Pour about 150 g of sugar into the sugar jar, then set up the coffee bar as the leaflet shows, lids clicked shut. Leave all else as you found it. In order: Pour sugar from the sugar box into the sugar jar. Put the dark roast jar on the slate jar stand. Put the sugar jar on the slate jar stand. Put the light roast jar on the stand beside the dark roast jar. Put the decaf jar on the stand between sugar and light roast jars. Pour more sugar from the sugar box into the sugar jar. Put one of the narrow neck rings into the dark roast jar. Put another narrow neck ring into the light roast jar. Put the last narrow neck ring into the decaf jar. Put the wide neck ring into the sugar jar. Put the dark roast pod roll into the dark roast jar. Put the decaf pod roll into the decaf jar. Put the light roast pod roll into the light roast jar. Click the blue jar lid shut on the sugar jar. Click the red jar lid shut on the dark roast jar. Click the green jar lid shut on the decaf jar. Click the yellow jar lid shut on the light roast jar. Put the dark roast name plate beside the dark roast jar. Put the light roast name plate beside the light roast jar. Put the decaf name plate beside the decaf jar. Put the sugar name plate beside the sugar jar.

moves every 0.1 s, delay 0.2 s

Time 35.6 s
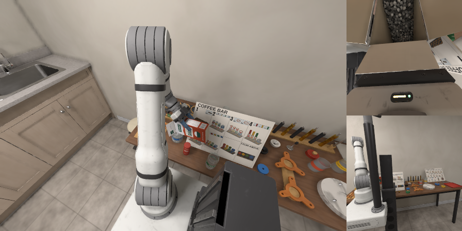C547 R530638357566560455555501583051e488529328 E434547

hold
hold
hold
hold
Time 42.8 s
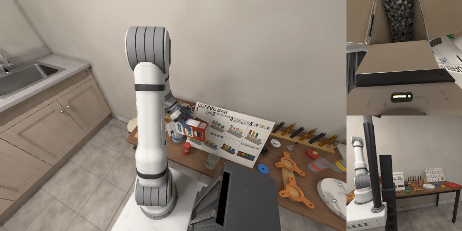C547 R530638357566560456555500583051e488529327 E434547

R505499497505500508500
R505498497505500507500
R505496497505500507500
R505495496505500507500
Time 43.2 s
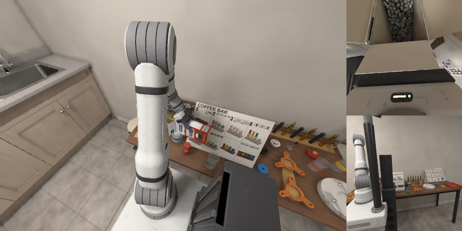C547 R533639356558571461555500583051e491525321 E434547

R505495497505500507500
hold
hold
hold
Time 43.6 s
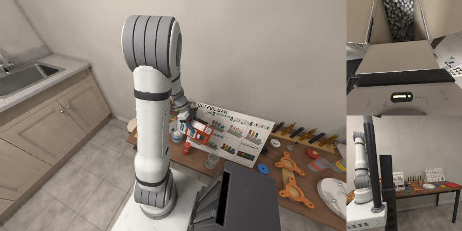C547 R535638354550580467555500583051e493522313 E434547

R500498500500500500500
hold
R500498500500500501500
R503495498503500504500
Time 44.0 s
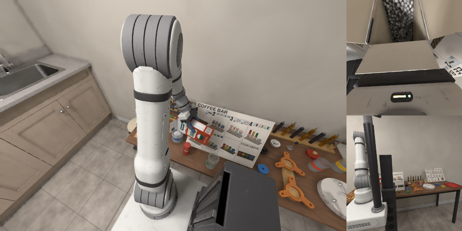C547 R535638354549581467555500583051e493522312 E434547

R507491496506500509500
R510488493509500513500
R513487492510500514500
R515487491510500514500
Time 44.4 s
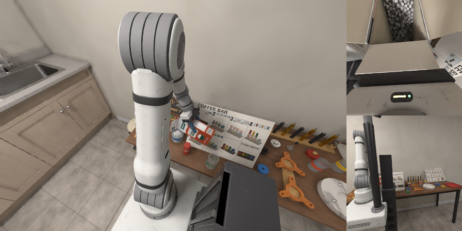C547 R536636353542586471555501583051e494520307 E434547

R515488490510500514500
R515490490510500515500
R515491491510500515500
R515492492510501515500
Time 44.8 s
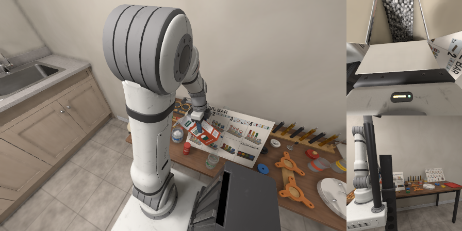C547 R542632349522597485555500584051e494518294 E434547

R514490492510500515500
R512482492510500514500
R511472493509500512500
R508459496506502508500
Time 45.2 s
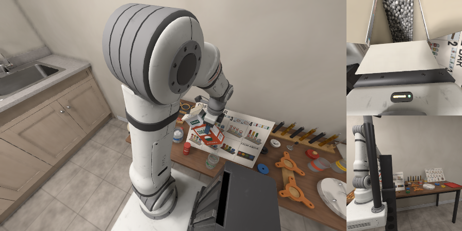C547 R548628345498600501555501583051e497517290 E434547

R506451500503504504500
R508455504503510501500
R512465505504515501500
R515475506504518501500
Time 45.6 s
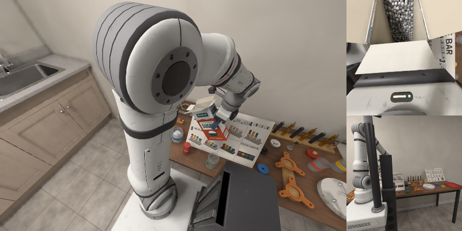C547 R552612344485598511558500582051e494517285 E434547

R515482506505519501500
R515487506505519501500
R515489506505518501500
R515491506505518501500
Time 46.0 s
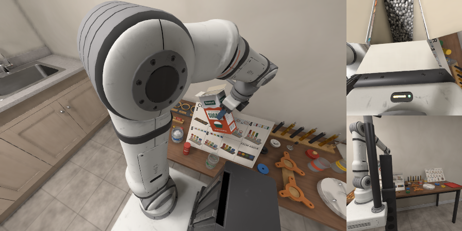C547 R557602346488598518574496567051e492516283 E434547

R515491506505518502500
R516491505505518501500
R516492505506518501500
R515493506506518501500
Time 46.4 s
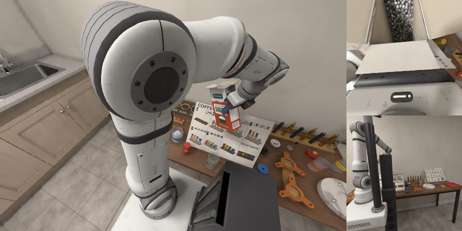C547 R564597349493595529591494541051e493516283 E434547

R515493506505518501500
R515493507505519501500
R515492507505519500500
R515492507505518500500
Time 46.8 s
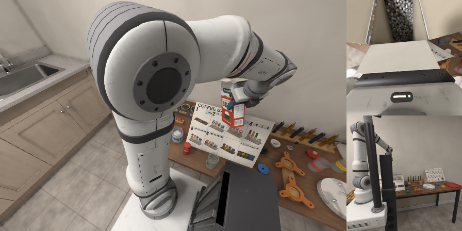C547 R571595351501593537599493514051e494516283 E434547

R515493508505518500500
R515494509505518499500
R515493510505518499500
R514493510505518499500
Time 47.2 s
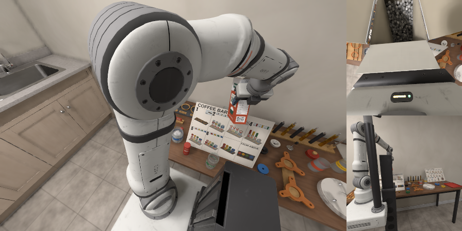C547 R578592355512590541599494485051e494516284 E434547

R515494510505518498500
R514495511504518498500
R514495513504518498500
R514495514505518498500
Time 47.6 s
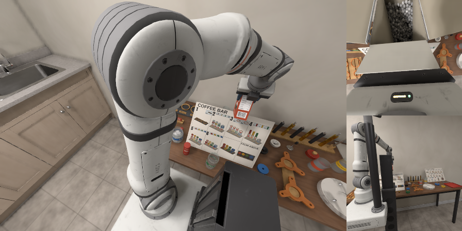C547 R583591358523588542592494462051e495517285 E434547

R513495514505518497500
R512495515504518496500
R512496516504518496500
R513496518503518496500
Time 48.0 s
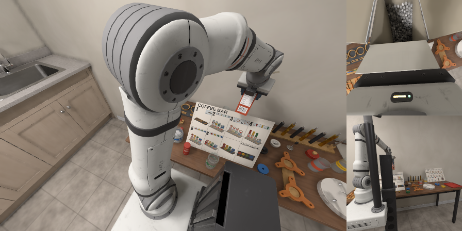C547 R590589365539584537576494435051e497517288 E434547

R512497518503518496500
R511498520503518496500
R510499520503518496500
R511498520502518495500
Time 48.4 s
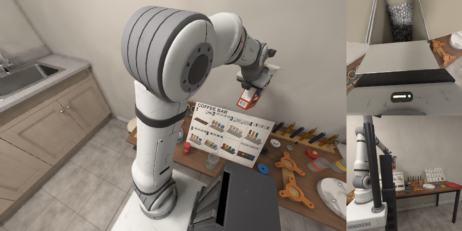C547 R596588372553580527554493416051e501518293 E434547

R511498520502518495500
R511498520502518495500
R511499520502518495500
R511500520502518495500
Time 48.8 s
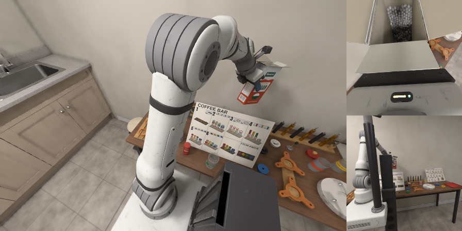C547 R602587380564576513529493404051e507521304 E434547

R511501520502518495500
R511503520501518494500
R511506520501518494500
R511511521502518495500
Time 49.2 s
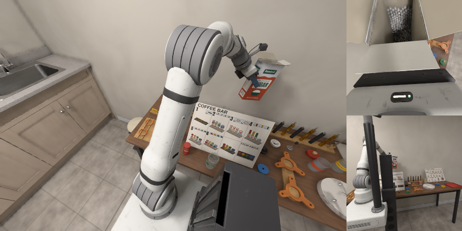C547 R607588389570572496501494400051e513528317 E434547

R512516522502517495500
R513527522501516495500
R513538521501514495500
R511547516500509497500
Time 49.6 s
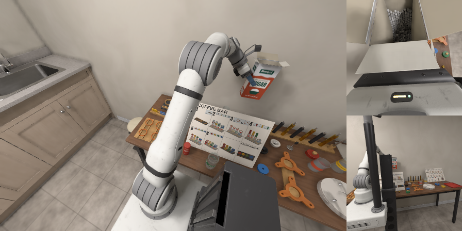C547 R611593398571567478473498404051e521540334 E434547

R509551511500504498500
R508553508
R507554508
R507554508
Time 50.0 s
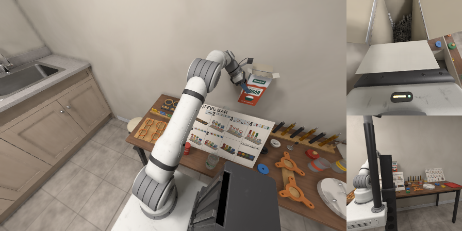C547 R617612405570564468459500409051e528556347 E434547

R507554507
R507554507
R506553507
R506550507
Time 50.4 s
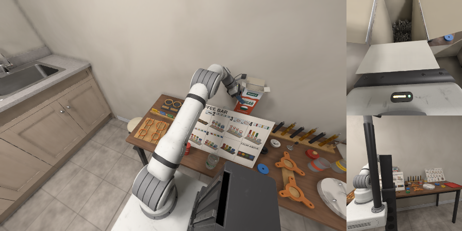C547 R620636409570564468459500409051e533568353 E434547

R505545506
R503534504
R501522501
R500513499
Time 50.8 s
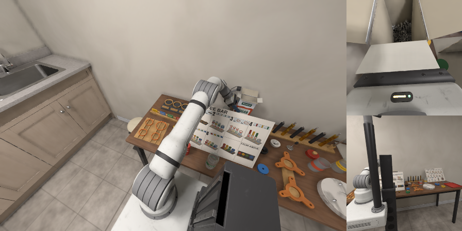C547 R623658412570564468459500409051e537584359 E434547

R499510499
R499505500
hold
hold
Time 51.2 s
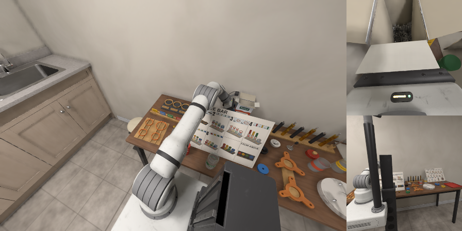C547 R624667412570564469459500409051e538589360 E434547

hold
R500500500500500501525
hold
hold
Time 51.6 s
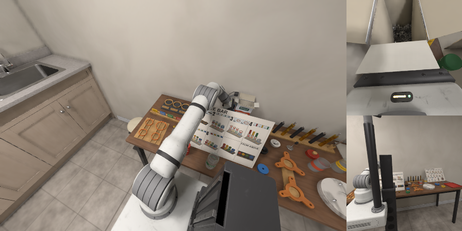C547 R623667412570564468459500409051e538589360 E434547

hold
hold
hold
R496496502
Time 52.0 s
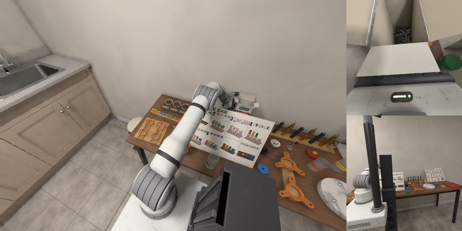C547 R624667413570564468459500409076e538589360 E434547

R489490505
R482483508
R478479510
R479481509
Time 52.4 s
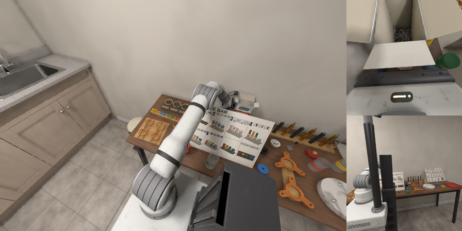C547 R621665413570564469459500409076e536588361 E434547

R483485508
R490491505
R496496502
hold
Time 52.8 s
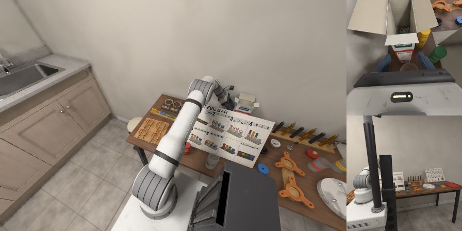C547 R613657417570564469459500409076e531582362 E434547

hold
hold
hold
R498494500501498502500
R495488500502495506492
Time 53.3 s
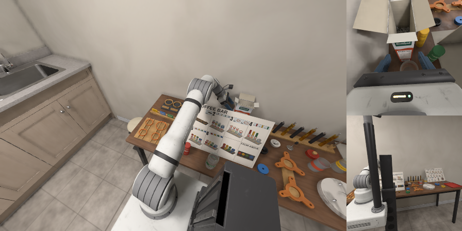C547 R612656418570564468459500409076e531582362 E434547

R492487500503493509500
R490492501503492512500
R490495502504491513500
R490495501504491513500
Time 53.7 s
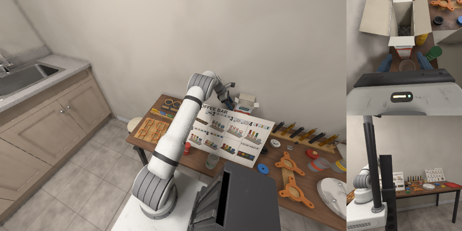C547 R609653418565572476466499406068e530575359 E434547

R490495500504491512500
R490496501503492511500
R492496501503494509500
R494497501502496507500
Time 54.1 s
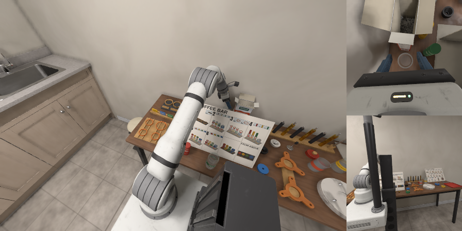C547 R605651418553584488480499402068e530565353 E434547

R497498500501498504500
R499499500
hold
hold
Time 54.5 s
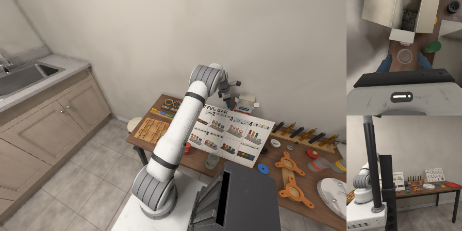C547 R603650419547588493485500401068e531562350 E434547

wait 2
R500511500
R500521501
R500525501
R499523500
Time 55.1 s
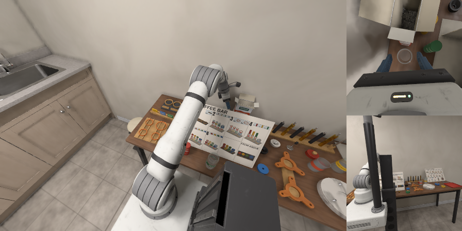C547 R603653419547588493485500401068e531563351 E434547

R499520500
R499516500
R500509500
hold
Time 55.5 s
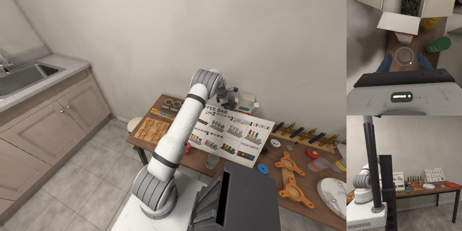C547 R603662419547588493485500401068e532567353 E434547

hold
R500500500500500500460
R500500500500500500460
R500500500500500500460
R499500500500500500460
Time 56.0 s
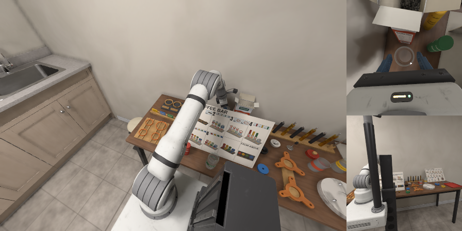C547 R603664419547588493485500401068e533569354 E434547

R499500500500500500460
R500500500500499500490
R500500500500499500490
R500500500500500500490
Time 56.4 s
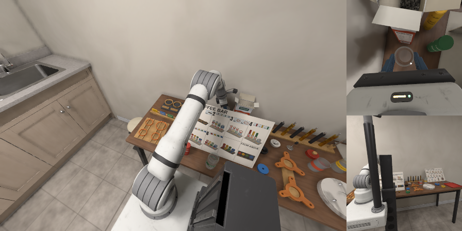C547 R603664419547588493485500401051e532568354 E434547

hold
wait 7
R500488500
R499474501
R495460505
